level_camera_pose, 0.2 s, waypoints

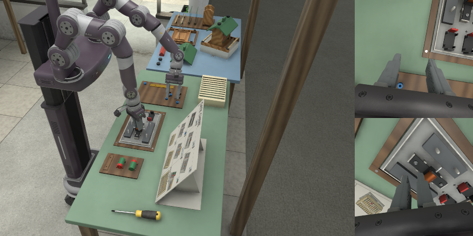R -149 993 1049, 13 99 0, -67 9 74, 16. L 18 960 1265, -7 91 -42, -99 0 16, 48. Base. Camera 1074, 3 66 75, 100 -5 0
R463748512513599500433509574016 L505740566493591458401500516048 B500500500

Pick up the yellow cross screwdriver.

R462747497529596497420526554016 L504740566493591458401500516048
